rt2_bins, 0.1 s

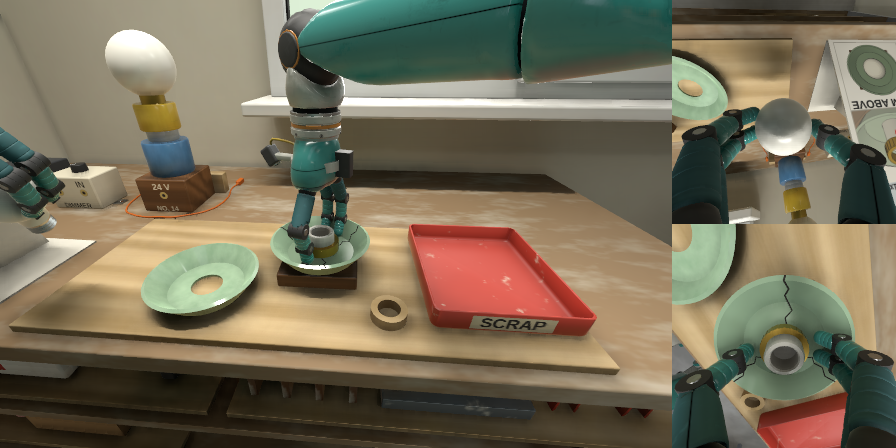R 532 94 58, 0 -1 -100, 97 -23 0, 65, tips 0 -42 145, 12 40 146, -12 41 146. L 407 403 163, 37 17 -91, -6 99 16, 51, tips 0 35 145, 12 -33 146, -12 -33 146. Base. Head 9 29. Camera 196 15 277, 86 14 -49, 16 -99 0

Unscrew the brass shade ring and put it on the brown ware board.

0 128 128 128 128 128 85 122 128 128 128 128 128 128 128 128 128 128 128 128 128 128 128 182 128 128 128 128 128 128 128 128 128 128 128 128 128 128
